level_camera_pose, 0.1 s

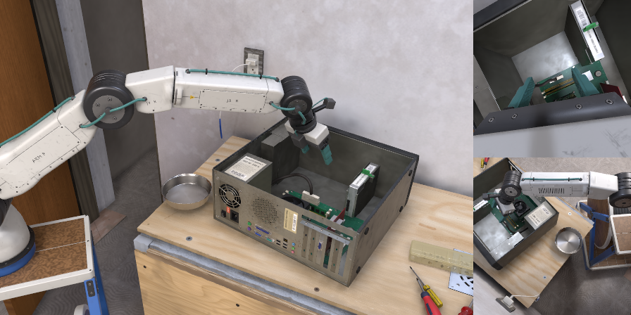R 224 672 1062, 37 89 25, 64 -5 -77, 74. Camera 1725, 0 54 84, 100 0 0
R556668515537589525564495423074

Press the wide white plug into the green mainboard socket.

R552661513542587526560495420080
